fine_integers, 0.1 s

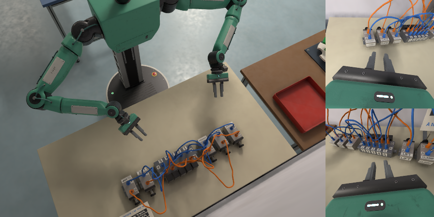R 635 -207 147, 76 36 -54, 42 -91 -1, 24. L 620 278 150, 78 -31 -54, -37 -93 1, 24. Base. Camera 1056 -305 1389, -37 20 -91, 47 88 -1
63511,-20724,14713,-25262,-5546,-13738,2417,62046,27809,15025,25579,-4808,13978,2405,0,0,0

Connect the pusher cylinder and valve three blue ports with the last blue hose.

58540,-25010,16007,-25259,-5549,-13708,2417,56097,26272,16515,25407,-5220,13893,2405,-9,-3,-1
